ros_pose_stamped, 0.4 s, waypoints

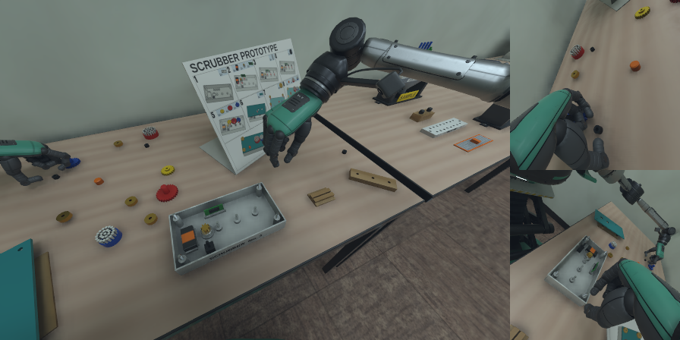R 515 -59 123, -3 6 -100, -50 87 7, 6, tips 15 31 125, 15 62 125, 7 43 74, -10 40 66, -21 39 59. L 570 575 12, 0 0 -100, -80 60 0, 22, tips 16 -21 106, 17 -72 108, 6 -43 74, -10 -40 65, -22 -39 59. Base. Head 0 26. Camera 243 0 372, 70 0 -72, 0 -100 0
right_pose: {position: {x: 0.5147, y: -0.0588, z: 0.1229}, orientation: {x: 0.257, y: -0.966, z: -0.032, w: 0.009}}
right_gripper: {position: 0.0064}
right_thumb: {thumb_x: 0.0147, thumb_y: 0.0313, thumb_z: 0.1247}
right_index: {index_x: 0.0153, index_y: 0.0619, index_z: 0.1253}
right_middle: {middle_x: 0.0067, middle_y: 0.0433, middle_z: 0.0737}
right_ring: {ring_x: -0.0103, ring_y: 0.0402, ring_z: 0.0662}
right_little: {little_x: -0.0213, little_y: 0.0391, little_z: 0.0594}
left_pose: {position: {x: 0.5703, y: 0.5754, z: 0.0118}, orientation: {x: -0.448, y: 0.894, z: -0.002, w: 0.000}}
left_gripper: {position: 0.0217}
left_thumb: {thumb_x: 0.0162, thumb_y: -0.0208, thumb_z: 0.1064}
left_index: {index_x: 0.0167, index_y: -0.0717, index_z: 0.1075}
left_middle: {middle_x: 0.0062, middle_y: -0.0432, middle_z: 0.0740}
left_ring: {ring_x: -0.0096, ring_y: -0.0399, ring_z: 0.0655}
left_little: {little_x: -0.0215, little_y: -0.0391, little_z: 0.0590}
base: {forward: 0.0000, left: 0.0000, turn_left: 0.000}
head: {pan: 0.000, tilt: 0.448}

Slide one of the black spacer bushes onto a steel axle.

right_pose: {position: {x: 0.5145, y: -0.0587, z: 0.1229}, orientation: {x: 0.257, y: -0.966, z: -0.032, w: 0.009}}
right_gripper: {position: 0.0066}
right_thumb: {thumb_x: 0.0147, thumb_y: 0.0309, thumb_z: 0.1245}
right_index: {index_x: 0.0150, index_y: 0.0623, index_z: 0.1252}
right_middle: {middle_x: 0.0066, middle_y: 0.0433, middle_z: 0.0733}
right_ring: {ring_x: -0.0099, ring_y: 0.0402, ring_z: 0.0659}
right_little: {little_x: -0.0209, little_y: 0.0392, little_z: 0.0589}
left_pose: {position: {x: 0.5721, y: 0.5767, z: 0.0061}, orientation: {x: -0.448, y: 0.894, z: -0.002, w: 0.001}}
left_gripper: {position: 0.0167}
left_thumb: {thumb_x: 0.0172, thumb_y: -0.0259, thumb_z: 0.1064}
left_index: {index_x: 0.0177, index_y: -0.0675, index_z: 0.1077}
left_middle: {middle_x: 0.0062, middle_y: -0.0433, middle_z: 0.0746}
left_ring: {ring_x: -0.0096, ring_y: -0.0400, ring_z: 0.0663}
left_little: {little_x: -0.0214, little_y: -0.0391, little_z: 0.0598}
base: {forward: -0.0001, left: -0.0001, turn_left: 0.000}
